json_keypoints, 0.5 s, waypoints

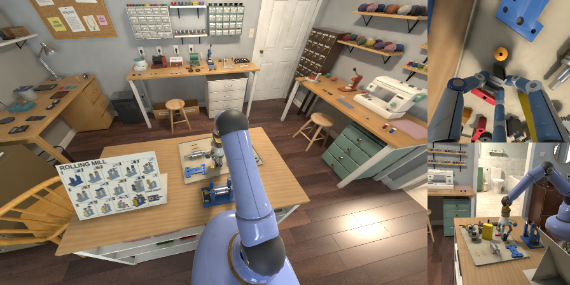R 565 10 43, 0 0 -100, 100 6 0, 26, tips 0 -29 149, 13 11 146, -13 10 147. Base. Camera 20 137 784, 69 -12 -72, -17 -98 0
{"arm": {"points": [565.5, 10.1, 163.1, 542.3, 9.0, 43.2, 588.0, 11.7, 43.0], "thumb": [0.0, -28.7, 149.5], "index": [13.3, 10.7, 146.3], "middle": [-13.4, 10.2, 146.8]}, "base": [0.0, 0.0, 0.000]}

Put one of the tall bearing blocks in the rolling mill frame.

{"arm": {"points": [565.8, 10.3, 187.5, 550.3, 9.6, 67.6, 580.9, 11.4, 67.5], "thumb": [0.0, -21.7, 147.7], "index": [13.3, 2.7, 145.3], "middle": [-13.4, 2.2, 144.8]}, "base": [0.1, 0.1, 0.000]}
